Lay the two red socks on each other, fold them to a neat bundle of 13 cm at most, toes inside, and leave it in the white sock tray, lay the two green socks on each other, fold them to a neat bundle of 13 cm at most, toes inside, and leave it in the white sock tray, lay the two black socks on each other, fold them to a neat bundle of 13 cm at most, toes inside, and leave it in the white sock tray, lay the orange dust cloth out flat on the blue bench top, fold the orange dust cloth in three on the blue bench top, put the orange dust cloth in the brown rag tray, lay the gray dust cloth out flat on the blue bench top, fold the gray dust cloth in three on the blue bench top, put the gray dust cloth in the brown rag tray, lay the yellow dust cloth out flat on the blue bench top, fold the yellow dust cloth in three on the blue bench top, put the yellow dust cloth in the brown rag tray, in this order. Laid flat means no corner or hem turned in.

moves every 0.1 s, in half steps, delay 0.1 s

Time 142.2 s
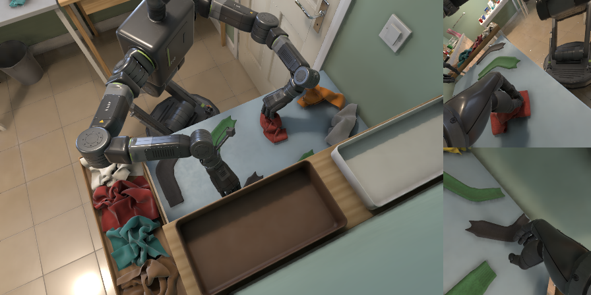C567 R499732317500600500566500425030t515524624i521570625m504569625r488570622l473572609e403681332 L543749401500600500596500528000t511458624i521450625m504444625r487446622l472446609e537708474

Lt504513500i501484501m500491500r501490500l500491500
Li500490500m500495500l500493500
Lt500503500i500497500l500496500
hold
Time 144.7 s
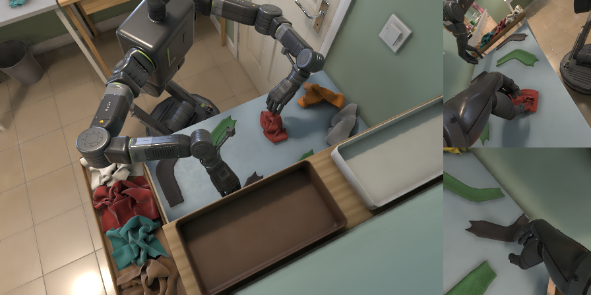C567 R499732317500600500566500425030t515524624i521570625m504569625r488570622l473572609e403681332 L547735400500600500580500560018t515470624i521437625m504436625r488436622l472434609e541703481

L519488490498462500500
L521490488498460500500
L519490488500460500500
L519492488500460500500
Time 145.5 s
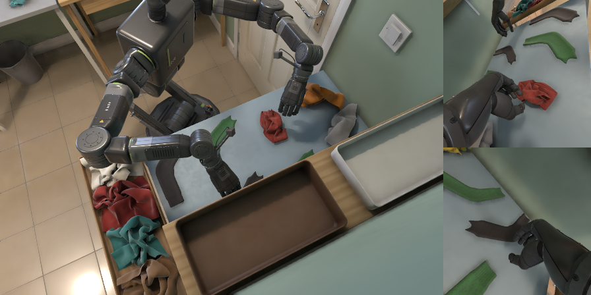C567 R499732317500600500566500425030t515524624i521570625m504569625r488570622l473572609e403681332 L555733394500600500538500592018t515470624i521437625m504436625r488436622l472434609e543702487

L511496491498466500500e503488510
L509498493498466500500
L509498493500466500500
L509500493500466500500
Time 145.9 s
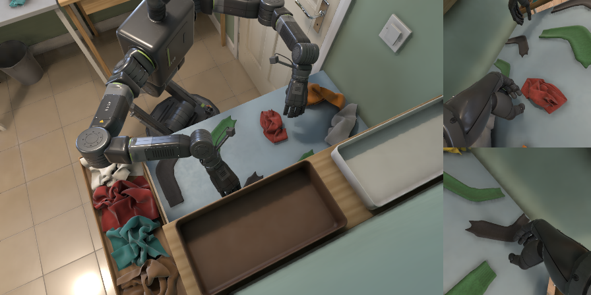C567 R499732317500600500566500425030t515524624i521570625m504569625r488570622l473572609e403681332 L558732392500600500515500599018t515470624i521437625m504436625r488436622l472434609e544699489

L507502491500468500500
L507502493500470500500
L505502494498472498500
L504500496498478498500
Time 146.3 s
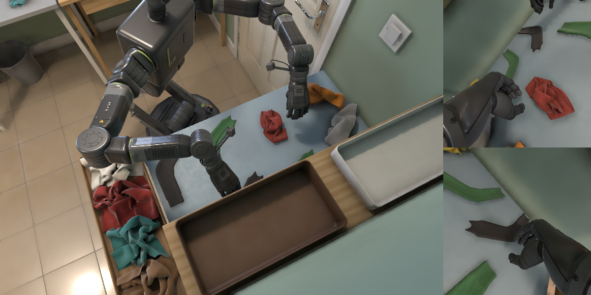C567 R499732317500600500566500425030t515524624i521570625m504569625r488570622l473572609e403681332 L559733390500600500490500600018t515470624i521437625m504436625r488436622l472434609e544698489

L502500498500484500500
hold
hold
hold
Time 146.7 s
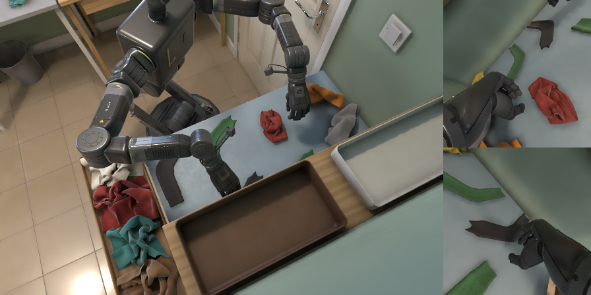C567 R499732317500600500566500425030t515524624i521570625m504569625r488570622l473572609e403681332 L560734389500600500481500598018t515470624i521437625m504436625r488436622l472434609e544697489

L497498506500506500500t500503500i500497500m500497500r500496499l500497500
L493498509500514500500t500504500i500496500l500496500
L489498513500522500500m500497500
L486498515498526500500
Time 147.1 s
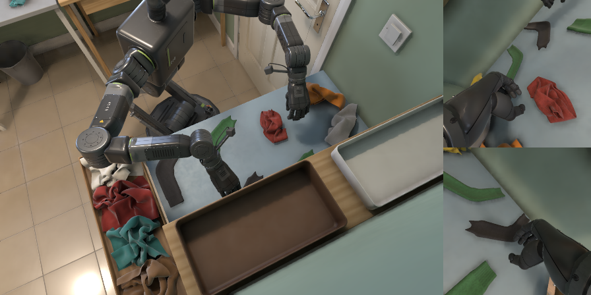C567 R499732317500600500566500425030t515524624i521570625m504569625r488570622l473572609e403681332 L559734390500600500489500599025t515473624i521433625m504433625r488433621l472431609e544698490

L486498515498530500500
L486498515500530500500e500504502
L486496515500532500500e500500498
L486496515500530500500
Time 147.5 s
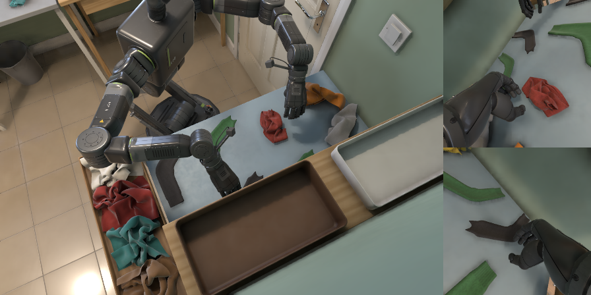C567 R499732317500600500566500425030t515524624i521570625m504569625r488570622l473572609e403681332 L556733392500600500509500600026t515474624i521433625m504433625r488432621l472430609e544699491

L484498514500530500500
L485498512500530500500
L487498513500530500500
L487498511500530500500
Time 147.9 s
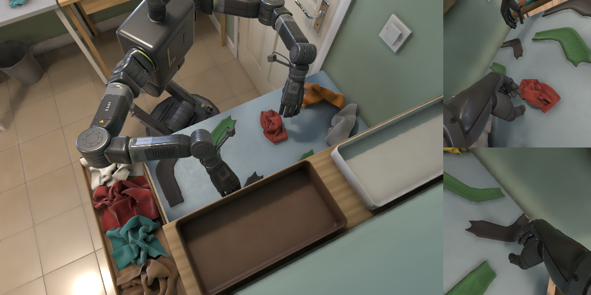C567 R499732317500600500566500425030t515524624i521570625m504569625r488570622l473572609e403681332 L554733394501600500527500596026t515474624i521433625m504433625r488432621l472430609e544701491

L487498511500530500500
L487498511500532500500
L489498513500532500500
L487498511500530500500
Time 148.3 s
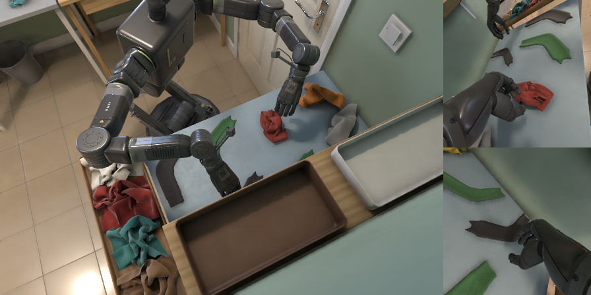C567 R499732317500600500566500425030t515524624i521570625m504569625r488570622l473572609e403681332 L552734396500600500547500588026t515474624i521433625m504433625r488432621l472430609e543702488

L487498511500532500500
L487500511502534500500
L487502511502536500500
L485504508500538500500
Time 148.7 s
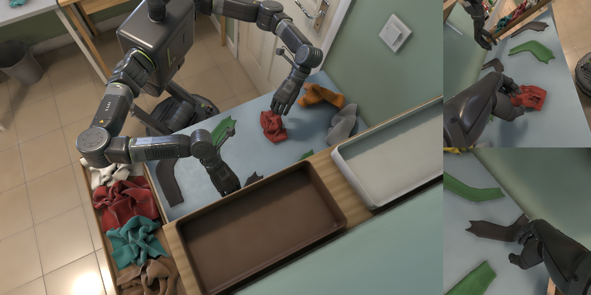C567 R499732317500600500566500425030t515524624i521570625m504569625r488570622l473572609e403681332 L549734398500600500566500575026t515474624i521433625m504433625r488432621l472430609e542702485

L487504509500538500500
L487506509500538500500e487492468
L487508509500538500500e487492468
L487510509500538500500
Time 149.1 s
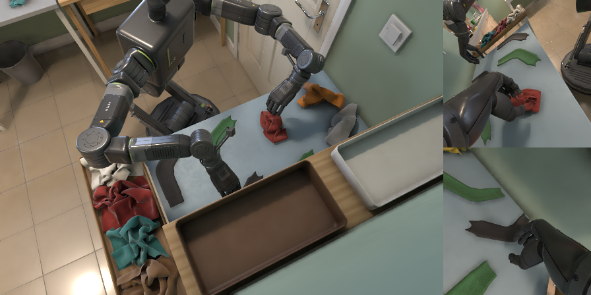C567 R499732317500600500566500425030t515524624i521570625m504569625r488570622l473572609e403681332 L547735399500600500583500555026t515474624i521433625m504433625r488432621l472430609e540702479

L487512509500534500500
L489510509500530500500
L489510507502524500500
L493512505502518500500
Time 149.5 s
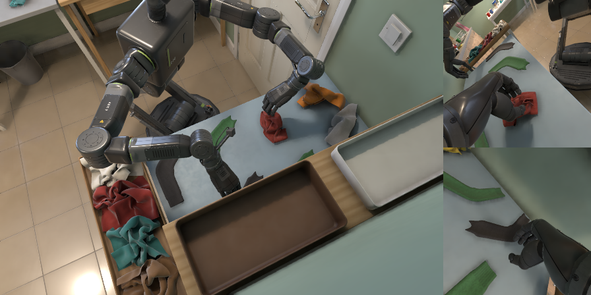C567 R499732317500600500566500425030t515524624i521570625m504569625r488570622l473572609e403681332 L545738400500600500594500533026t515474624i521433625m504433625r488432621l472430609e538702473

L496514504500512500500
L498514504500506500500
L498516504
L498518504
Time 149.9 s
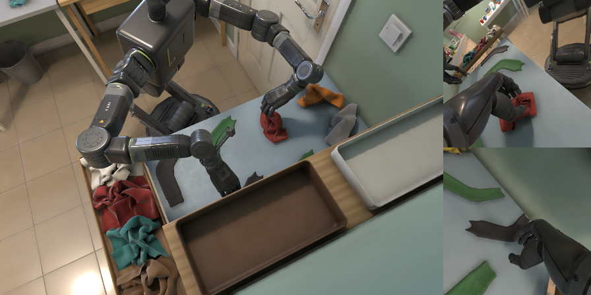C567 R499732317500600500566500425030t515524624i521570625m504569625r488570622l473572609e403681332 L544741400500600500596500528026t515474624i521433625m504433625r488432621l472430609e537703472

L498520504
L500522502
L500522502
L500520502
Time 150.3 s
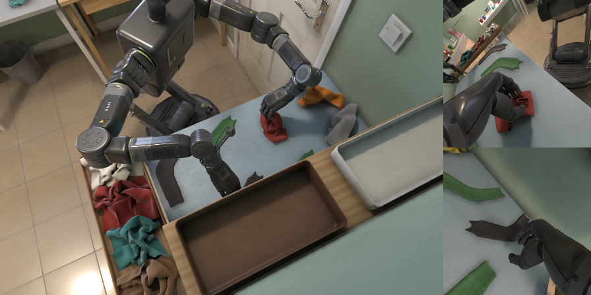C567 R499732317500600500566500425030t515524624i521570625m504569625r488570622l473572609e403681332 L544746400500600500596500528026t515474624i521433625m504433625r488432621l472430609e537706472

L498516504
L498512504
hold
hold
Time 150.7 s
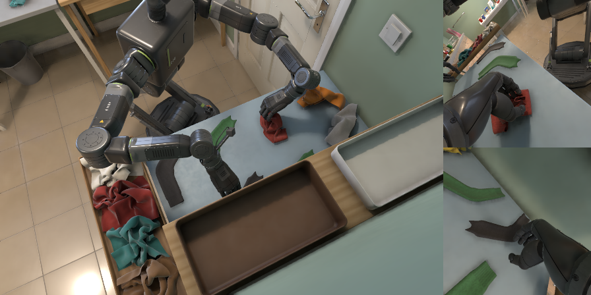C567 R499732317500600500566500425030t515524624i521570625m504569625r488570622l473572609e403681332 L544749400500600500596500528026t515474624i521433625m504433625r488432621l472430609e537708472

hold
Lt500497500i500503500m500503500r500502500l500503500
Lt500495500i500505500m500505500r500504500l500505500
Li500505500l500506500
Lt500496500i500505500m500505500r500504500l501506500
Lt500496500i500505500m500505500r500504500l501506500
